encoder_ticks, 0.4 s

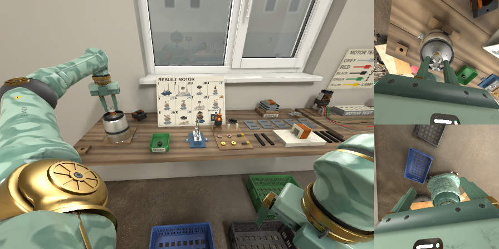R joints 127 11 -100 111 -101 93 -111, 410 12 123, 1 0 -100, 0 -100 0, 110. L joints 53 103 -33 56 139 -124 70, 299 759 177, -1 0 -100, 93 -37 -1, 33. Torso joints 182. Base. Head 50 32. Camera 197 69 455, 55 65 -53, 77 -64 0
3494,2172,911,3312,901,3103,783,110,2652,3217,1671,2681,3627,634,2850,33,182,0,0,2048,2617,2412

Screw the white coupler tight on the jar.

3494,2172,911,3312,901,3104,782,110,2791,3173,1636,2678,3591,539,2311,23,181,0,0,2048,2616,2412
